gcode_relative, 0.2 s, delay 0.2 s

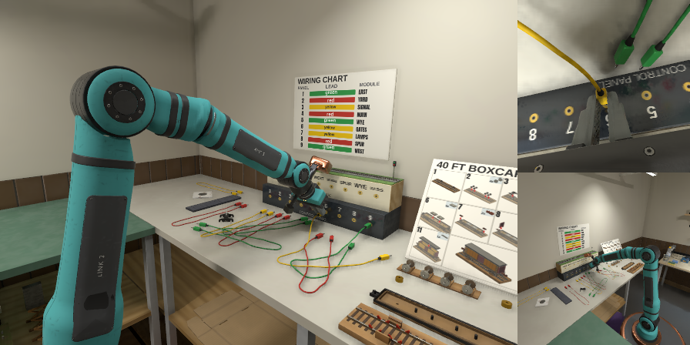R 706 -431 53, 58 -38 -72, 55 84 0, 11. Camera -335 -447 417, 95 22 -21, 22 -97 0

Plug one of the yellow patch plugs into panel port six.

G91 G1 X3.8 Y-2.7 Z0.2 A0.0 B0.0 C0.0 S0.0
